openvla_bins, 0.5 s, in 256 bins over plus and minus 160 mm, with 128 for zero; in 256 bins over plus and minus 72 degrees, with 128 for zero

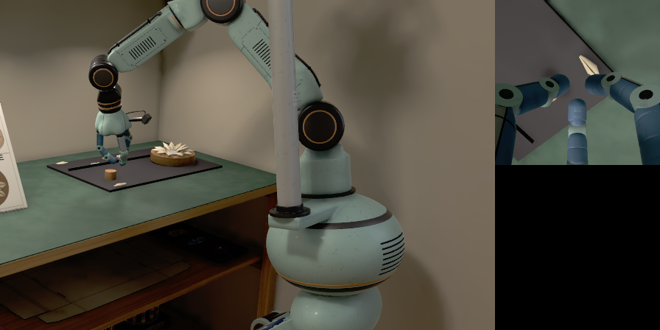R -351 -18 1646, 5 86 51, -46 47 -75, 17, tips 0 -17 147, 14 8 146, -15 8 146. Base. Camera 518, 9 -96 -25

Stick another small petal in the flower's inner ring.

127 169 144 128 126 127 32 128 128 128 128 128 128 128 128 128 128 128 128
